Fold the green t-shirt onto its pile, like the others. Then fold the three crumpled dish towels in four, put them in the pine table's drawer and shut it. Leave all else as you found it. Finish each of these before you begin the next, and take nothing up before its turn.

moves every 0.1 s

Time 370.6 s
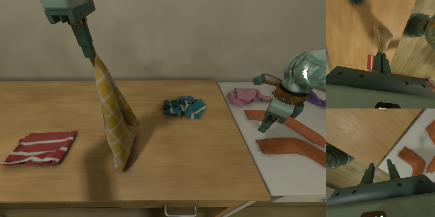C545 R585598323500600500565500576036e628549265 L456540335500600500500500400002e403507289 E500545

hold
hold
hold
hold
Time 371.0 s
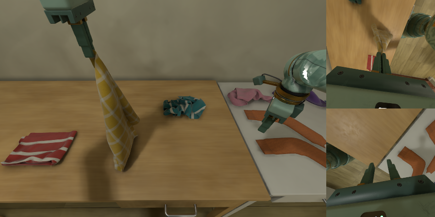C545 R585598323500600500565500576036e628549265 L456540335500600500500500400002e403507289 E500545

hold
hold
hold
hold
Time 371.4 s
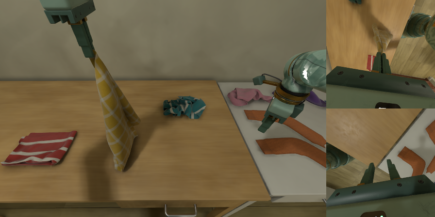C545 R585598323500600500565500576036e628549265 L456540335500600500500500400002e403507289 E500545

hold
hold
hold
hold
hold
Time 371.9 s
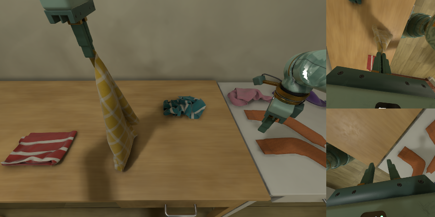C545 R585598323500600500565500576036e628549265 L456540335500600500500500400002e403507289 E500545

hold
hold
hold
hold
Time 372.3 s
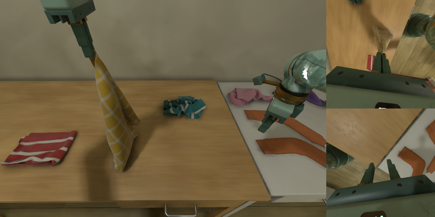C545 R585598323500600500565500576036e628549265 L456540335500600500500500400002e403507289 E500545

hold
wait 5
L493502499
L486505498
L483509497
